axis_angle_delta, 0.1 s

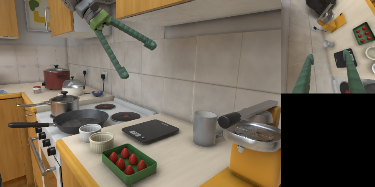R 660 179 324, 58 -43 -69, -74 8 -67, 140. Camera 227 -391 351, 60 77 -21, 79 -61 1

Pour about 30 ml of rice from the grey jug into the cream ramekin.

position: 2.9 -3.2 -1.7; rotation: 0.96 -0.10 -0.25 13.8
